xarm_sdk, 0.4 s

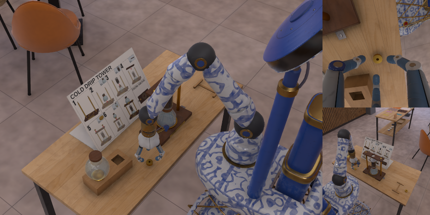R 400 168 57, 0 -1 -100, -65 76 -1, 57, tips 0 -37 146, 31 18 146, -32 18 146. Base. Camera -211 1041 1435, 38 -59 -71, -84 -55 1
arm.set_servo_cartesian([400.5, 168.1, 57.0, -179.4, -0.6, -139.6])
arm.set_gripper_position(341)
arm.move_thumb(0.0, -36.8, 146.4)
arm.move_index(31.2, 18.3, 146.2)
arm.move_middle(-31.6, 18.3, 146.5)
base.move(0.0, 0.0, 0.0)

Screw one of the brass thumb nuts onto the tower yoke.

arm.set_servo_cartesian([398.8, 170.4, 40.1, -179.9, -0.4, -139.7])
arm.set_gripper_position(290)
arm.move_thumb(0.0, -31.8, 146.4)
arm.move_index(28.2, 16.3, 146.2)
arm.move_middle(-27.6, 16.3, 146.5)
base.move(0.0, -0.1, 0.0)
